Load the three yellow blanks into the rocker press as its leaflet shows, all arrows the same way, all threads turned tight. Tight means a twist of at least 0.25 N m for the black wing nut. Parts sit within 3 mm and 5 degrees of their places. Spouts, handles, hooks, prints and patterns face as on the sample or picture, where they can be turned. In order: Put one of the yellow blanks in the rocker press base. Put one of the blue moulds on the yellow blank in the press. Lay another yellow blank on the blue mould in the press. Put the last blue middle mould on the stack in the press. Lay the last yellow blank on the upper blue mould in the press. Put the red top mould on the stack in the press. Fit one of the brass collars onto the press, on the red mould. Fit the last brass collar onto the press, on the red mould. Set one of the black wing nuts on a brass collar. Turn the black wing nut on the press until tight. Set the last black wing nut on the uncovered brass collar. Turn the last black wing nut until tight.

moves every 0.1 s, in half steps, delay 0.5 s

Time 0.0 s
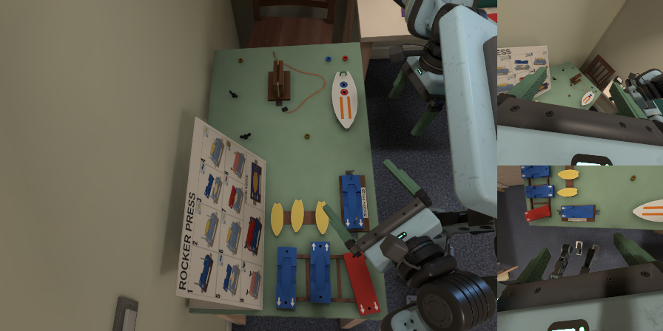C564 R561701370471592474480521596110e581691450 L522659311455522586582472550110e535712225

hold
B500498502
B500494506
B500488511
B500482516
B500477521
B500473525
B500469529
B500466531
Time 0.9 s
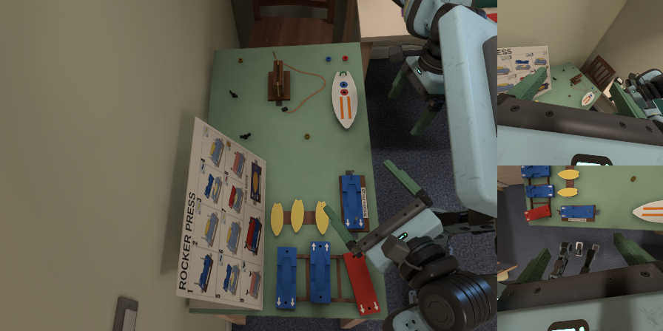C564 R560701370472592474479521595110e580691451 L523659311454522586581472551110e536712225

B501465532
B501465533
B500466532
B500467531
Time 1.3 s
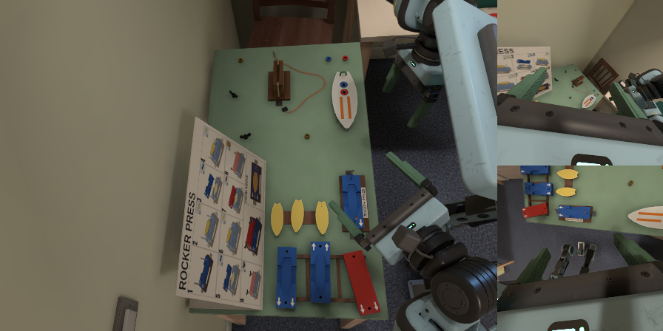C564 R559701375474592472472521594110e573691456 L525659314448522583578472556110e543712229

B500469528
B500473525
B501478521
B501483516
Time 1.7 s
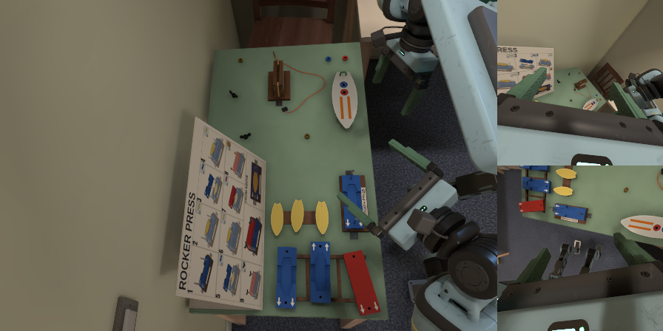C564 R555701383476592469463521591110e562690464 L527659319440522577572472564110e554712235

B500488511
B499494506
hold
hold
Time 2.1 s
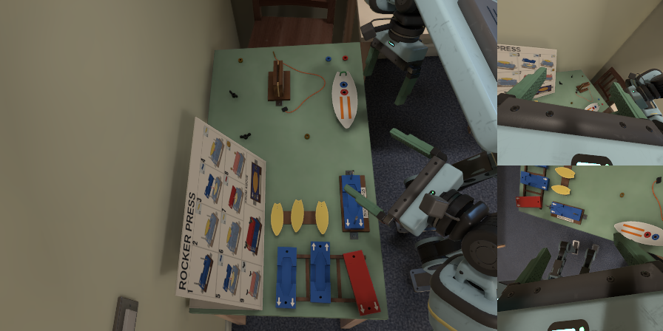C564 R551701389479592467456521587110e551691471 L529659323434522572566472570110e563712242

hold
hold
hold
hold
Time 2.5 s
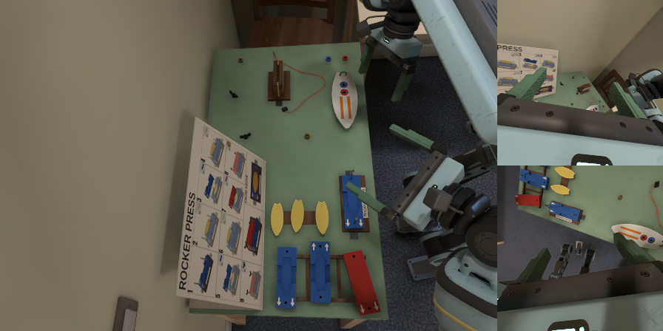C564 R550701391480592467453521586110e546691473 L530659324432522570564472571110e567712244

hold
R484530473504486499460e490506488 L484540487492512497460
R468562446508470499460e475522466 L468580475485522494460
R458576431508464499460e466540446 L457598467483526493464
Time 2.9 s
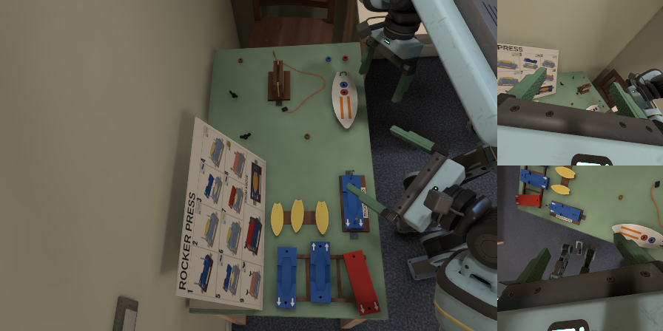C564 R550701390480592467453521586110e546691473 L530659323432522570564472571110e567712244

R458576431508464499460e466548444 L459598467483526495500
R460576433508466501470 L460598469483526495500
R458576433508466503500 L461598467483526495500
R458576433508466503500 L461598467480526497500
R458576433508464503500 L461598467480526499500
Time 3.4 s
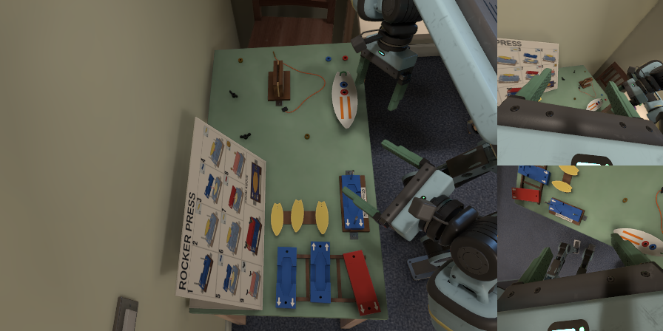C564 R547707385484593468444519581095e544693470 L527668321438528574569474568087e571719242

R458576433508464503500 L461596467480526499500
R458576433510466504500 L461598465480526499500
R456578432509466506500 L459598465480526501500e487508516
R456576432507464505500 L459596465482526501500
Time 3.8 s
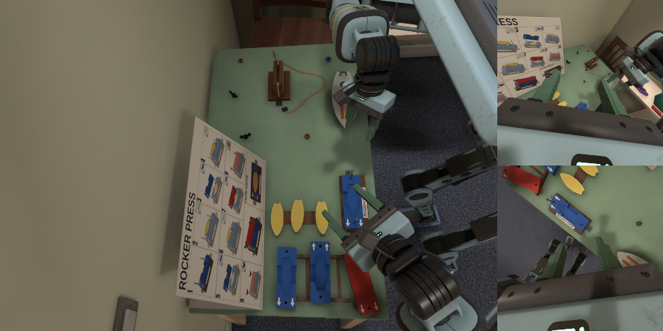C564 R538723370492595471425514565050e537703457 L518689314455540580580479556066e579729241

R456578432505464505500 L459598467481528503500
R458578434505466507500 L459598465479526503500
R464576446507466507500 L459596465479526505500
R472568459505466507500 L459596463481526505500
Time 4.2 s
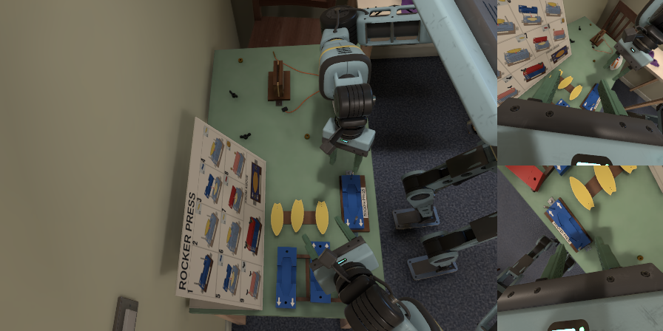C564 R528740356497597476411508544050e533710442 L509711306472553580590485541066e580731242

R485540477501480504500 L459596465481526505500
R495514491 L461598465481526507500
R498500500500500502500 L466590470480524509500
R500500500 L474582475482524509500
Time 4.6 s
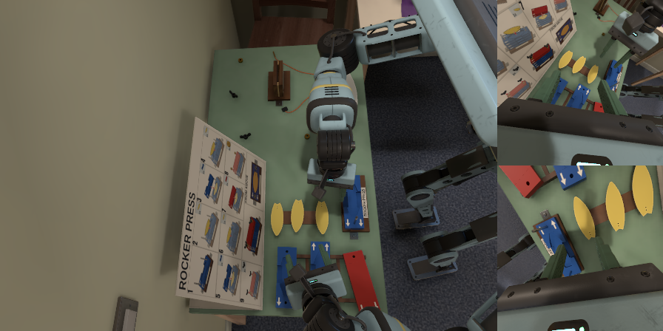C564 R519757341500598481402503520050e532715427 L501733299488563576597490523066e575731246

L486548486489514506500
hold
hold
L500500500498500500500
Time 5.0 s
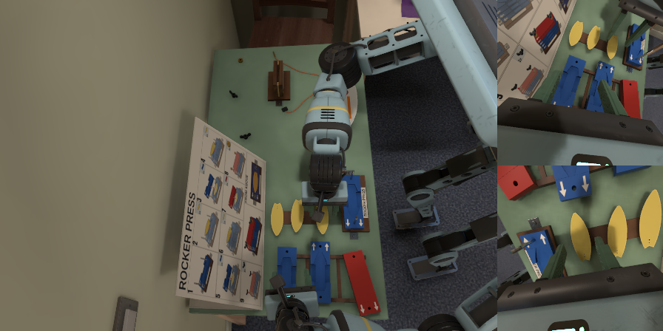C564 R515766336499599484400500504050e532717420 L492753291500573568600496504066e567727252

hold
hold
R500512498
R501524496
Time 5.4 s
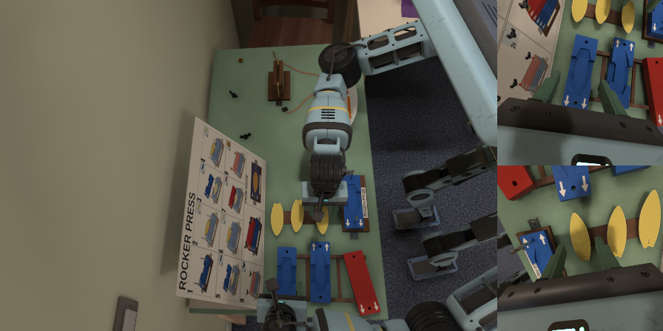C564 R515766336499599484400499504050e532717420 L489765288505579562600500493066e563725257

R501530494
R501526494
R501516496
hold
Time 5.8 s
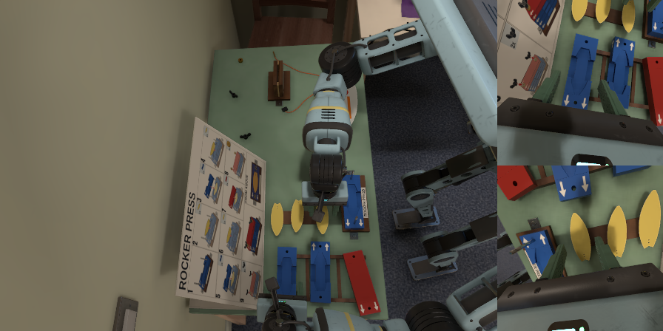C564 R515766336499599484400499504050e532717420 L489765288505579561600499493066e563725257

hold
hold
R500500500500500500483
hold
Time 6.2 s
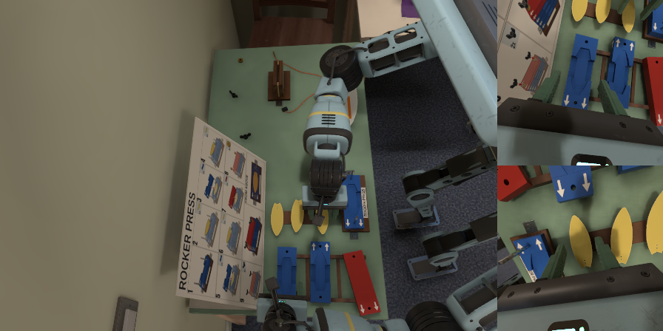C564 R515771335499599484400499504050e533720418 L489765288505579561600499493066e563725257

hold
hold
R500492500
R500478500
R513468508
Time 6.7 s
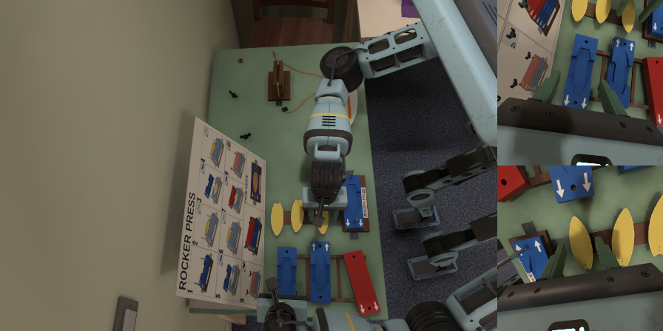C564 R515772334499599484400499504043e533720418 L489765288505579561600499493066e563725257

R537466520
R560474530
R575486538
R575502538
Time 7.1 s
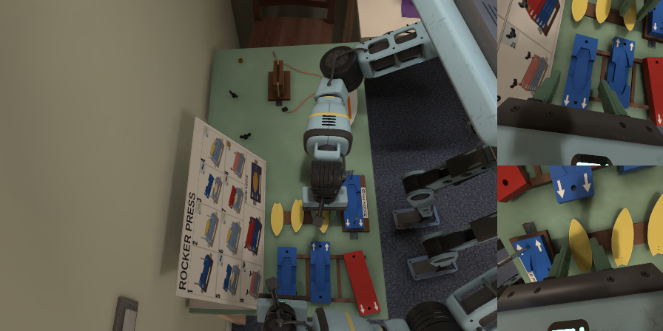C564 R515771334499599484400499504035e533720418 L489765288505579561600499493066e563725257

R566512533
R547514522
R521508509
hold
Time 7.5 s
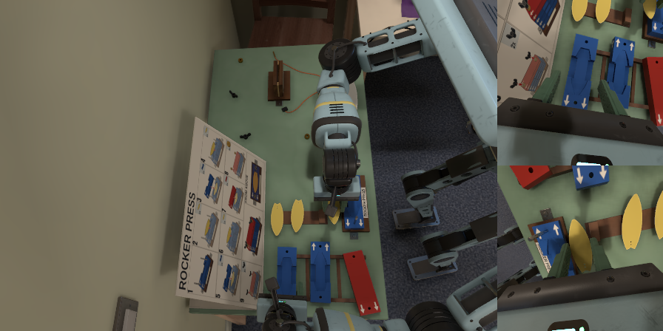C564 R524765339498599484400499504035e533718423 L489765288505579561600499493066e563725257

hold
hold
R499508496500498500500 L500512502
R499516492 L501522504
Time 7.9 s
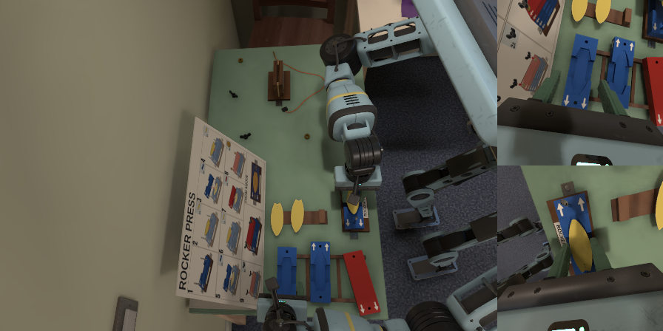C564 R537767345498599484400499504035e534721430 L489765288505579561600499493066e563725257

R499518494 L501530504
R500516498 L501528504
R500514500 L503528507
R500512500 L501526506500500502500
L499516504
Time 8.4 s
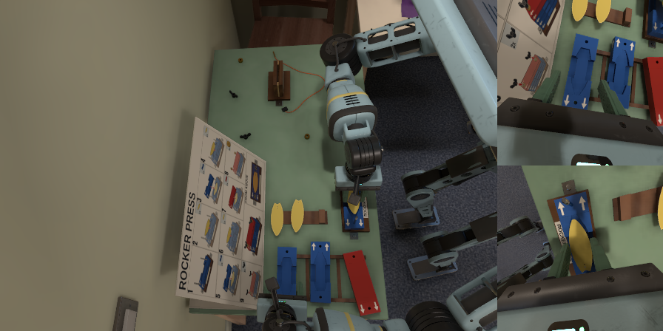C564 R537768345499599484400499504035e535722430 L489765288505579561600499493066e563725257

hold
hold
R500500500502500500511 L502500500500498500460
L500500500500498500460
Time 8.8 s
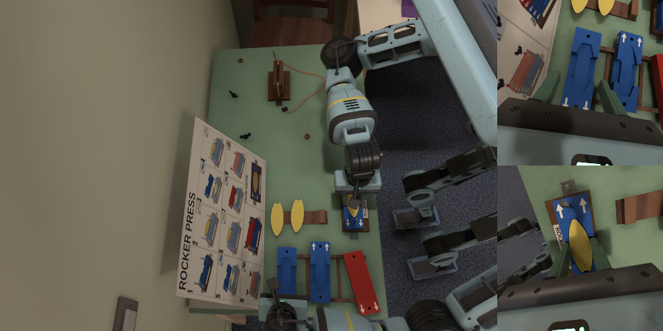C564 R537771344499599484400499503035e535723430 L489772289505579561600499493066e563727259

L500500498500500500460
L500498500500502500490
R499496504 L500494500500500500490
R501472518 L503466505500500500490
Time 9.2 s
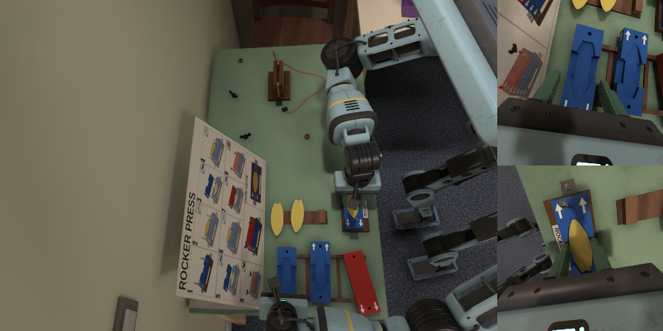C564 R536772344499599484400499503035e535724430 L489774289504579561600500493066e563728259

R500446536498500500500 L510438512
R500426549494502499500 L528426529502500500500e520508477
R497416554492502499500 L545432546
R485416558490502500500e505454572 L558448558
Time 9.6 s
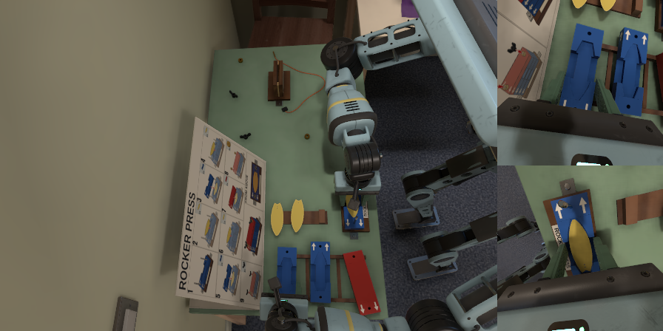C564 R536772344499599485400499503046e535724429 L489774289504579561600500493051e564728259

R468426560490502500500 L564462567
R442446558490504500500 L569472572
R419470548490504500500 L569478574500498498500
R406498533490502500500 L568482572
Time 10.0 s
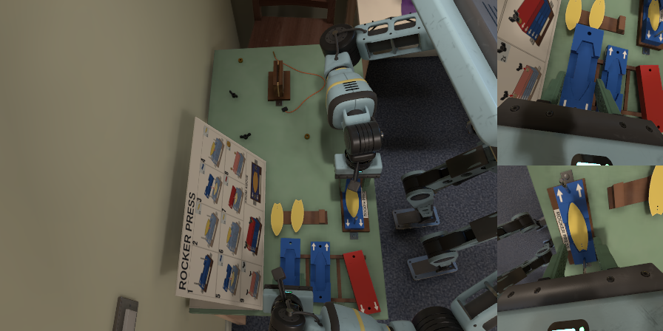C564 R537759352499598482400499504046e535719437 L493761294504579561600500494051e566728255

R400518518488502500500 L569484574
R404536495488504500500 L569482574502500500500e515528510
R414546470489504502500 L569482574e510528516
R437552439489502502500 L569488572
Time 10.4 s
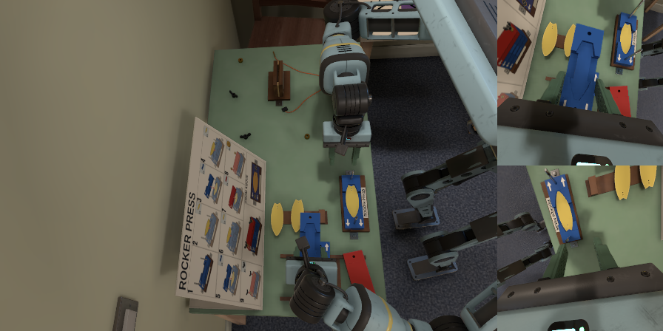C564 R528745365498597474400499506046e537711452 L507753308503579561600500494051e573734251

R457554416489502502500 L568496572
R477554405489504502500 L557516560502500498500
R492552401488504502500 L540530543
R499546407488504502500 L521524522
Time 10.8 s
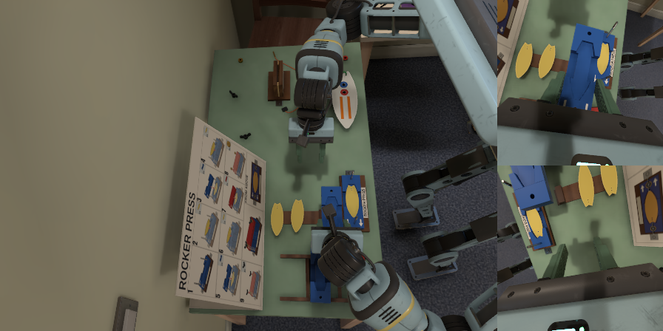C564 R507749367497594466400500508046e539712456 L522750325503579561600500495051e577739252

R501538417489504502500 L507508507
R500522449493502503500
R501508482
hold
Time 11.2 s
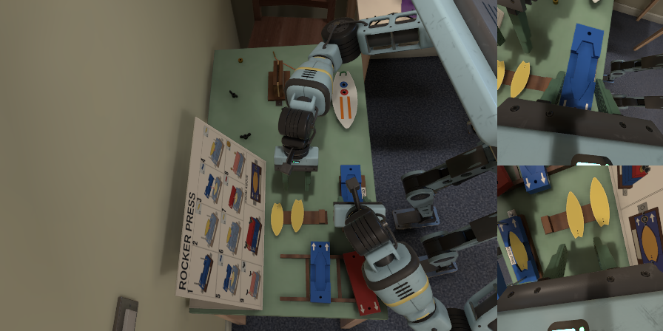C564 R498760350496591458401500510046e536719442 L535751338503579562600500495051e579745255

hold
L500500500
R500502500 L502504498500498500500
R500506500 L504508499498496500500
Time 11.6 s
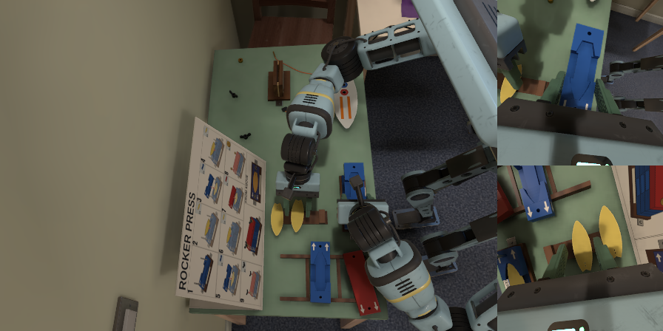C564 R497767336494588453401499512046e536724431 L537753340503579562600500495051e581747256

R500506500 L502510498
R502506498 L500512500
R500506498 L500512500
R500506500 L500512500
R500506500 L500510500
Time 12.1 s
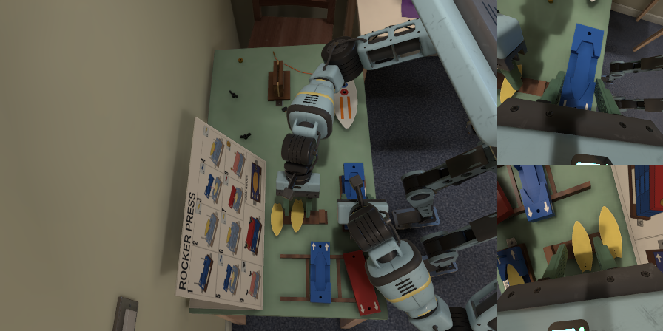C564 R498767336494588453401499512046e536725431 L537753340503579562600500496051e581747256

R500506500 L500510500
R500506500500502500500 L500510500
R500506500 L500512500
R500506498 L500510500
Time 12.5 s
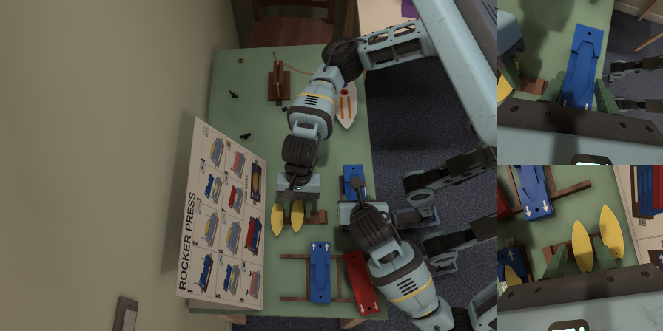C564 R498768336494588453401499512046e536725431 L537756340502579561600500497051e582748256

R500506498 L500510500
R500506500 L500510500
L500508498
R500498500 L500498500
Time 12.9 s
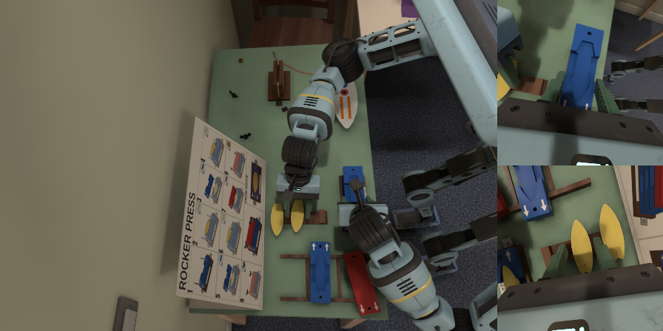C564 R498770336493588453401499513046e536726430 L537758340502579561600500497051e583748256

hold
L500498500
hold
hold
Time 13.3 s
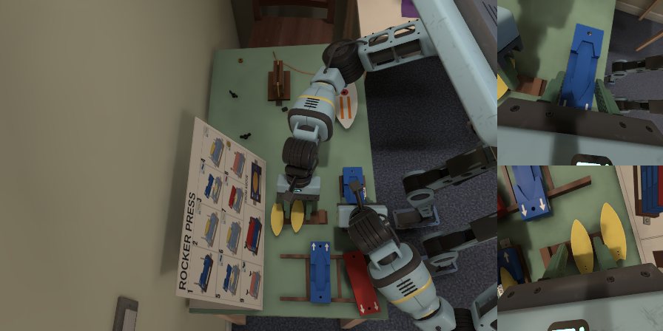C564 R498771336493588453401499513046e537726430 L537760340502579562600500497051e584749256

hold
hold
L498500500
R500502500
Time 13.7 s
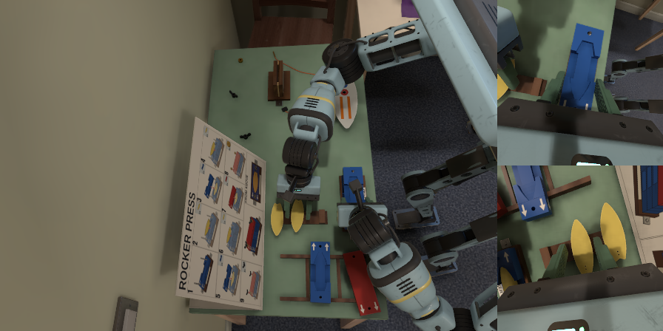C564 R498771336493588453401499513046e537726430 L537760340502579561600500497051e584749256

R500502500500500502500 L499502496
L501502496500500500500
L505502497
L504502501
R500500500 L502502502
L500502502
L498502500
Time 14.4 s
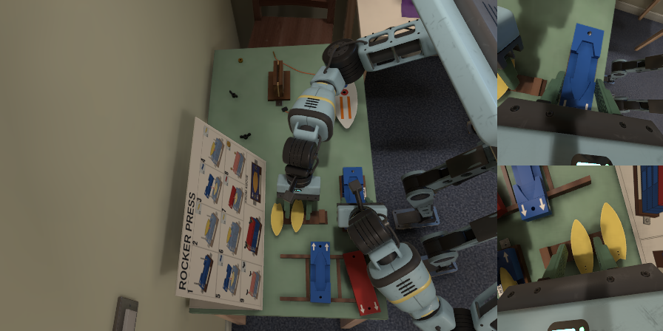C564 R498771336493588453401499513046e537727430 L537760340502579561600500497051e584749256

hold
R498502500 L500500498
hold
R500500500 L500500500
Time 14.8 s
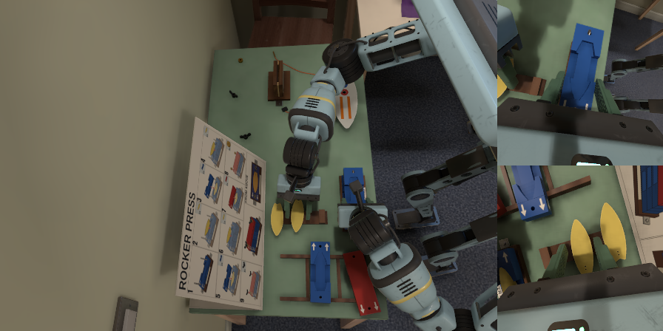C564 R498771336492588453401498513046e537727430 L538761340502579561600500497051e584749256

R502498500498500500487 L500504500
L500530500
R500500500 L500556500
L500544500
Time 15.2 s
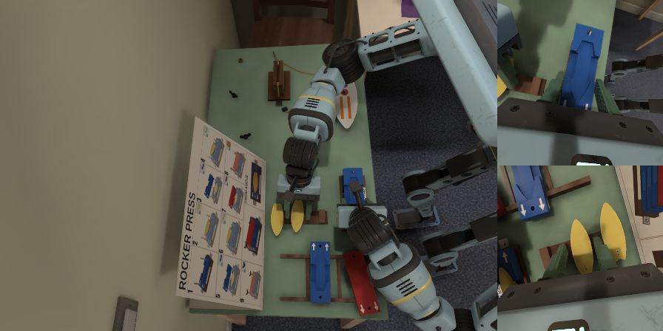C564 R497771336492588453401498513046e537727430 L538761340502579561600500497051e584749256

L500520500500500500514
hold
hold
hold
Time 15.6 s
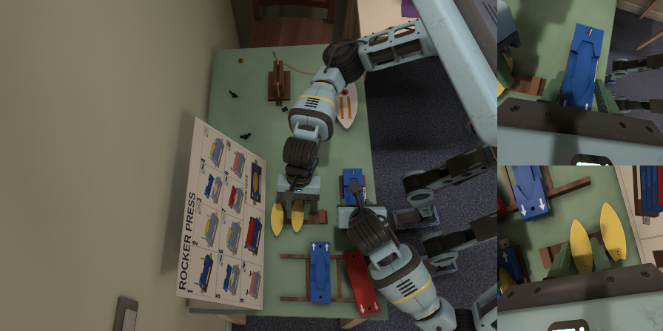C564 R498771336493587452401499513035e537727431 L538764340502579561600500497051e586750256

L500494500
L498468498
L493438491498498500500
L481428477490490498500
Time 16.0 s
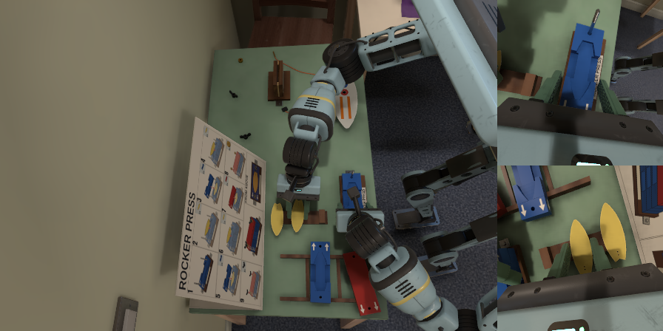C564 R498771336493587452401499513035e537727431 L538770340502579561600500497065e588752256

R500498500 L472434461480480497500
R500486500 L460450445476476496500
R504472501 L452470434475476494500
R533464507500498500500 L447486425475474494500
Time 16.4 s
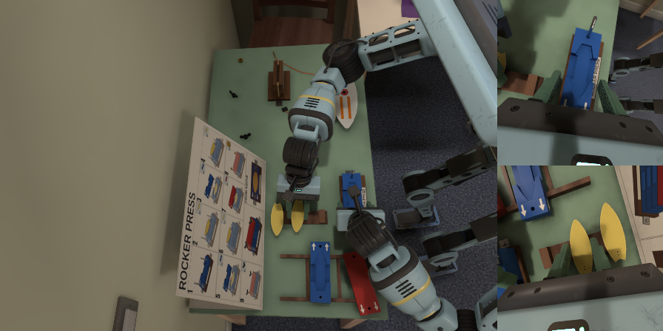C564 R498771336493587452401499513035e537727431 L537765340502579561600499497065e587751255

R565466514500496500500 L445500424475474492500e481458479
R588474520502494500500 L447512425477474490500e483454477
R598484522500494500500 L449524427477476490500
R600490522500494500500 L456542434477476490500
